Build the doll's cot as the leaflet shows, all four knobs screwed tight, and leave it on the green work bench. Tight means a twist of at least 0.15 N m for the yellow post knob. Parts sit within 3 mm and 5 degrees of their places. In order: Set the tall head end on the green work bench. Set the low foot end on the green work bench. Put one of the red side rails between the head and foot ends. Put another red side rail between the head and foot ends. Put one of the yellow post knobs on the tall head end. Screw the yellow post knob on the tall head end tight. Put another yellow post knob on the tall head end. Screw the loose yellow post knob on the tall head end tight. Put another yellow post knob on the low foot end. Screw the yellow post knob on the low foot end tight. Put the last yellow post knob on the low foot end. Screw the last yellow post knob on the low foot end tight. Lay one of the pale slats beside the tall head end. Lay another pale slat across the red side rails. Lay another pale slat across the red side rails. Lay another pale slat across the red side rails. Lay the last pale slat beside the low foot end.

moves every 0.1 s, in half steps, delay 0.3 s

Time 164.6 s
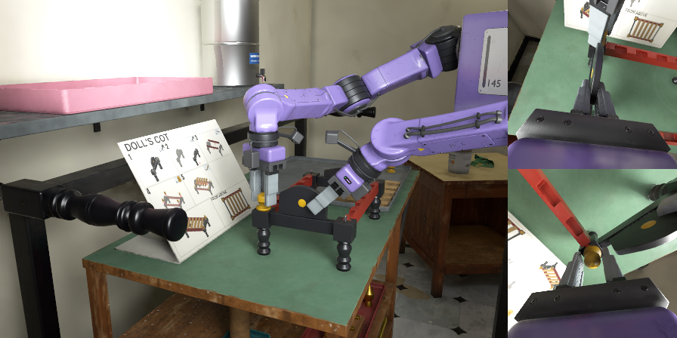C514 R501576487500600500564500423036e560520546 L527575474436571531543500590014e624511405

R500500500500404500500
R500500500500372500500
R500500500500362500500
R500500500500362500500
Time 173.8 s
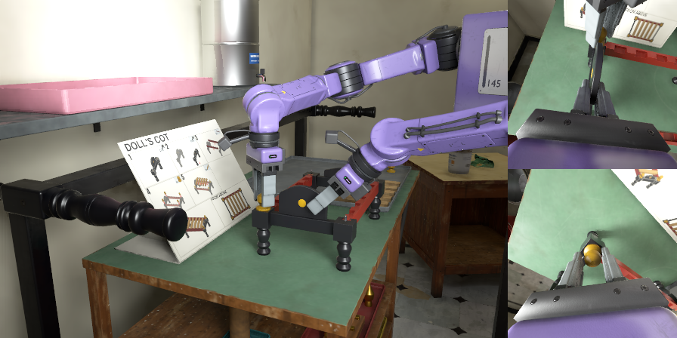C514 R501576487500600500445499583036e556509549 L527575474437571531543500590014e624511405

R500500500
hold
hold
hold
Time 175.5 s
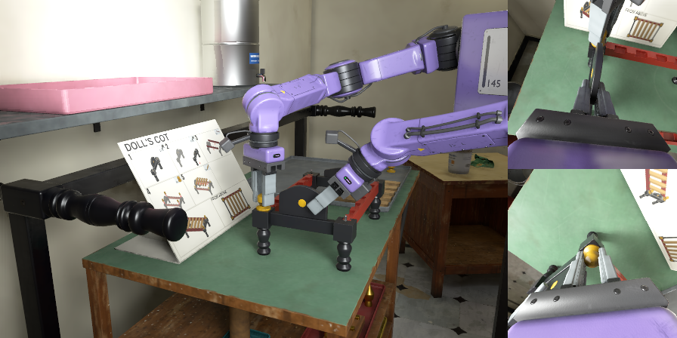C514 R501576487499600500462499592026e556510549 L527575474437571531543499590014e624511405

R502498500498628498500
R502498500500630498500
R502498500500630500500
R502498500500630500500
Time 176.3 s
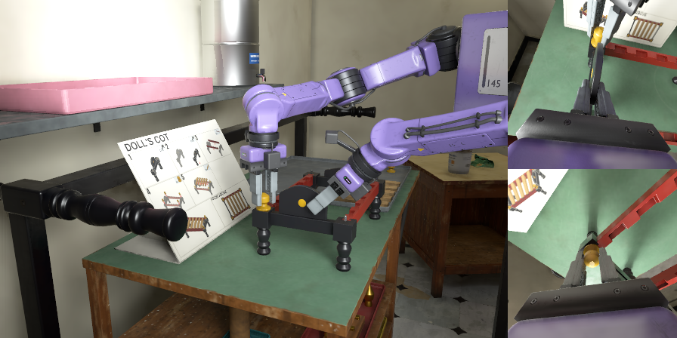C514 R501576487500600500591500542027e558515548 L527575474437571531544500590014e624511405

R502500500500630500500
R502500498500606500500
R502500498500562498500
R504500498500524498500
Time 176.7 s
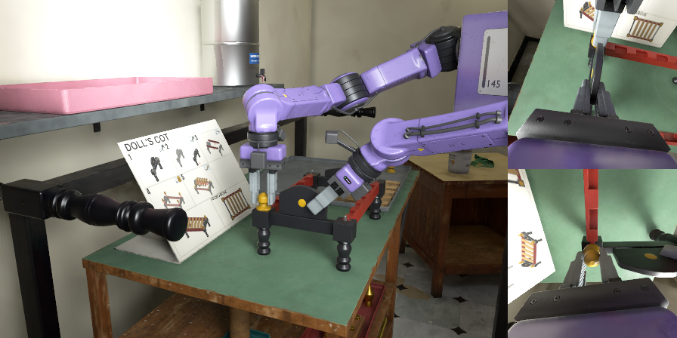C514 R501576487500600500588500452027e559520547 L527575474437571531544500590014e624511405

hold
hold
R502500498
R502500498500498500518 L500500500500500500526
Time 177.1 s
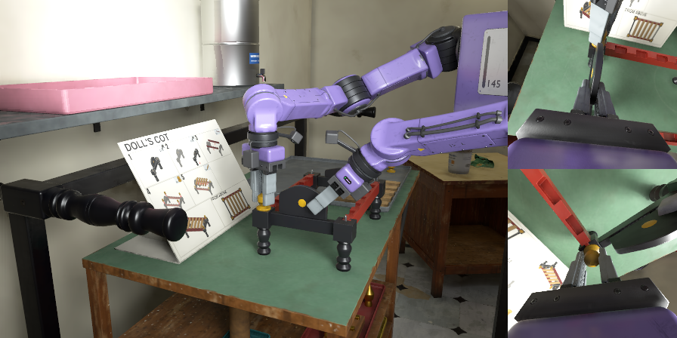C514 R501576487500600500564500423026e560521546 L527575474437571531543500590014e624511405

hold
hold
hold
hold
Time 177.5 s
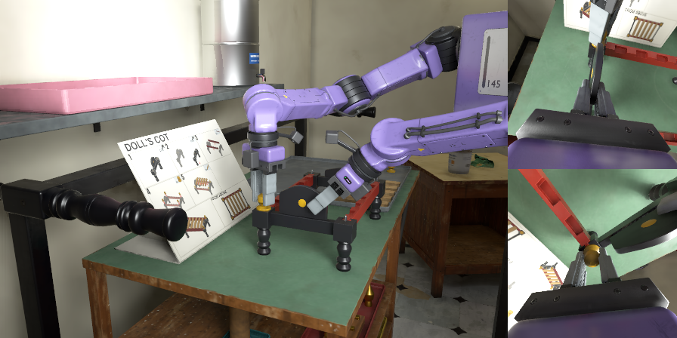C514 R501576486500600500564500423044e560521546 L527575474436571531544500590035e624511405

hold
R500488500 L506488497
R500472500 L515472491
R500448500 L528444482500498500500
R502434500 L539424471500496500500
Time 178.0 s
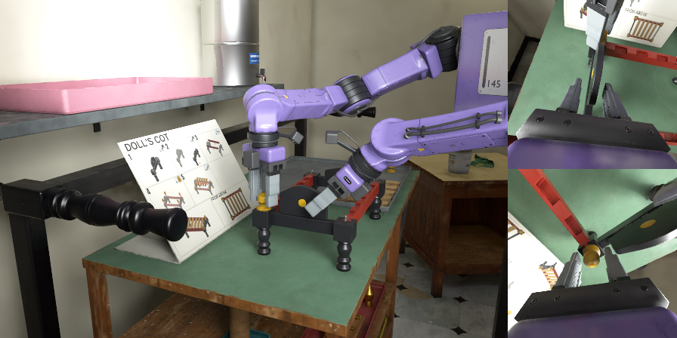C514 R501575486500600500564500423044e560520546 L527574474437571531543500590040e624511405

R502438500 L549412446500488500500
R502456500 L553414420500482500510
R500476500 L557424395500474498500
L561438377500468498500e587464423
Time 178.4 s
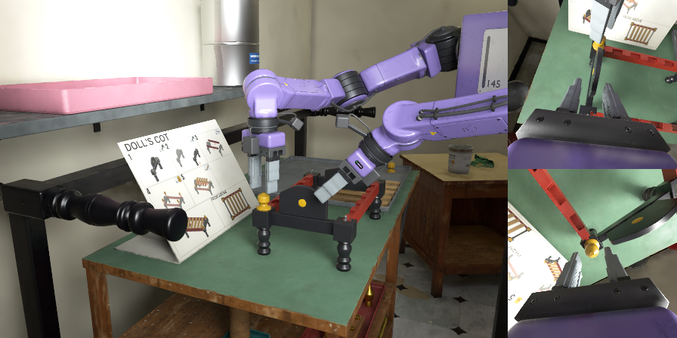C514 R501566486500600500564500423044e558517547 L533564470436571530542500591040e627506399

L566448367500464498500e599476428
L568456363500464500500e604478437
L570460362500462500500
L570466362500462500500
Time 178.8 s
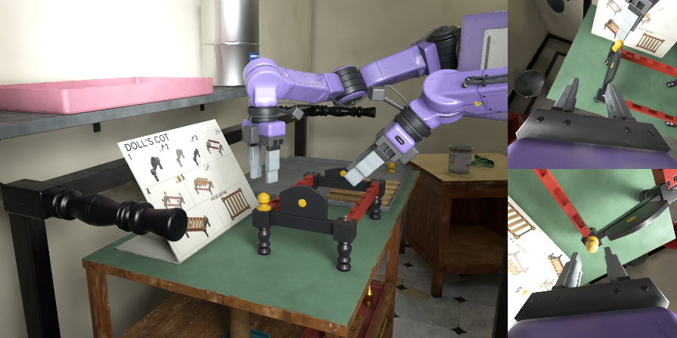C514 R501562487500600500564500423044e557515548 L543551450432571518526500597050e639498385

L571468360500462498500
L571472358500462498500
L573478358498462498500
L572486362498462498500
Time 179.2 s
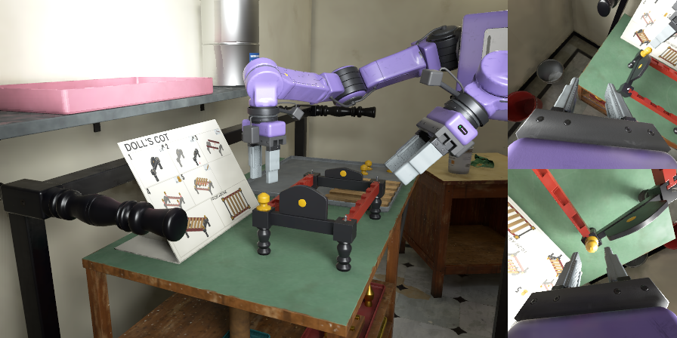C514 R501562487500600500564500423044e557514548 L558542422429570500499499600050e665493373

L565498375500466500500
L555508394500470500500
L539516425500480500500
L522516456498488498500
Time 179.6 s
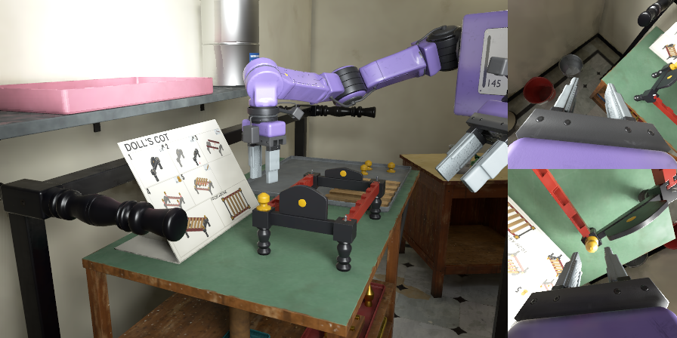C514 R501562486500600500564500423044e557514548 L570539400431571485479500598050e680491371

L510512481
hold
hold
hold
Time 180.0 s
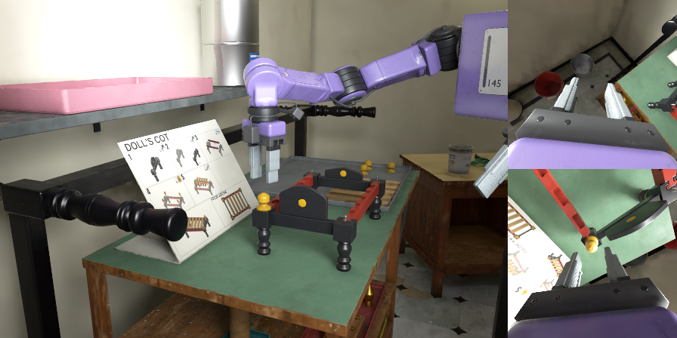C514 R501562486500600500564500423044e557514548 L576542387433571477467500595050e692491371

hold
B500500490
B500500473
R500500504 L498500502 B500500455
L495498506500500500500 B500500443
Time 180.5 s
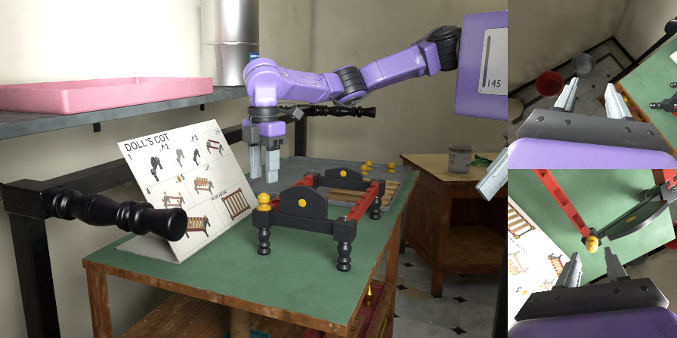C514 R501562488500600500564500423044e558514549 L576542387433571477468500595050e691491371

R497502508 B500500437
R500500504 L498498504 B500500439
B500500448
R502498496 L502500498 B500500462
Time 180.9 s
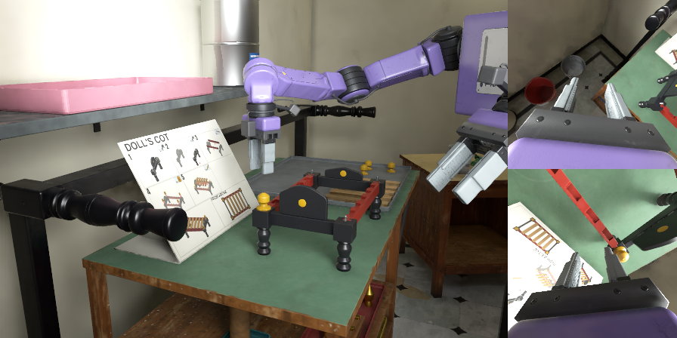C514 R500562515500600500551500414044e566515566 L558542404431571488483500599050e669491370

B500500480
R501500494 L502500496
L503500494
R500498496
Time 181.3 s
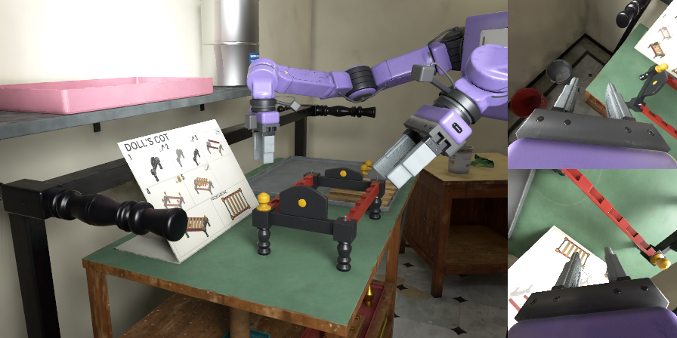C514 R502562535500600500540500408044e574515578 L546542418430571496495500600050e652491371

hold
hold
L500500502
hold
